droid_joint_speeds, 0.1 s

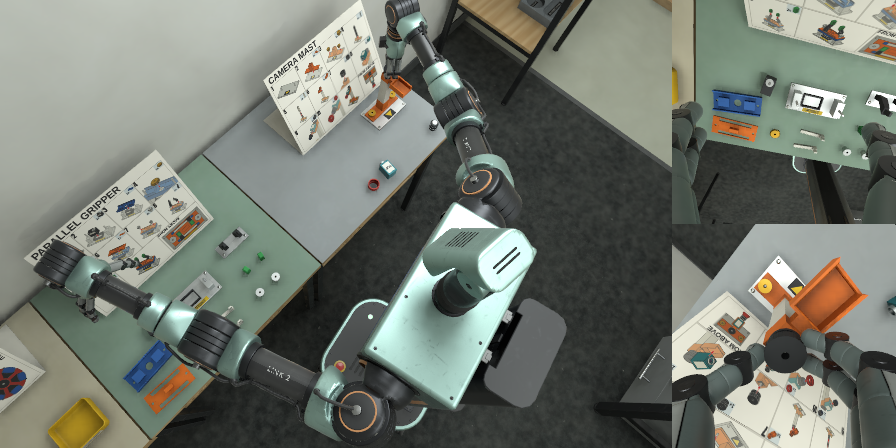R joints 40 50 51 37 -100 -157, 495 -653 218, 0 0 -100, -61 79 0, 28, tips 0 -23 145, 12 22 147, -12 21 147. L joints 71 8 34 3 -105 83, 695 318 306, 0 0 -100, 0 -100 0, 126, tips 0 75 145, 12 -74 147, -12 -74 147. Torso joints 835. Base. Camera 156 247 1434, 16 -30 -94, -84 -54 3

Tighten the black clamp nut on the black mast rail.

[0.00, 0.00, 0.00, 0.00, 0.00, 0.00, 0.90, 0.000, 0.034, -0.018, 0.000, -0.021, -0.013, 0.000, -0.012, -0.013, -0.01, 0.00, 0.01, 0.00, -0.01, 0.00, 0.00, 0.000, 0.000, 0.000, 0.000, 0.000, 0.000, 0.000, 0.000, 0.000, 0.000, 0.000, 0.000, 0.00]
